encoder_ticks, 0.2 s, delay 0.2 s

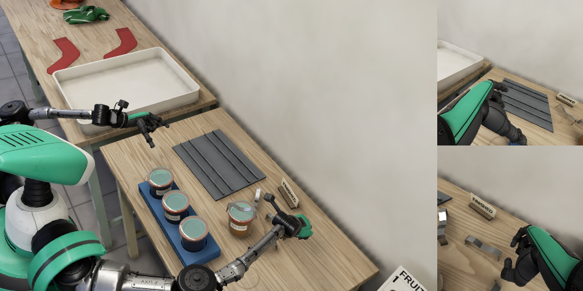R joints 103 49 -94 58 95 -48 18, 728 -356 55, 2 24 -97, 99 -11 -1, 14, tips 17 26 107, 18 68 108, 6 44 74, -10 40 66, -21 39 60. L joints 80 75 -56 131 52 -56 111, 559 170 198, 39 -67 -63, -86 -50 0, 71, tips 15 12 123, 15 -105 123, 6 -44 74, -9 -40 66, -21 -39 60. Torso joints 158. Base. Camera -8 -814 1186, 48 56 -68, 78 -62 5
3224,2611,981,2705,3129,1506,2254,14,17,26,107,18,68,108,6,44,74,-10,40,66,-21,39,60,2956,2906,1409,3533,2644,1413,3308,71,15,12,123,15,-105,123,6,-44,74,-9,-40,66,-21,-39,60,158,0,0,2048

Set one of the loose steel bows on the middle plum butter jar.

3222,2606,977,2720,3112,1513,2281,14,17,26,107,18,68,108,6,44,75,-10,41,65,-21,39,60,2956,2906,1409,3533,2644,1414,3308,71,15,12,123,15,-105,123,6,-43,74,-9,-40,66,-21,-39,59,158,0,0,2048
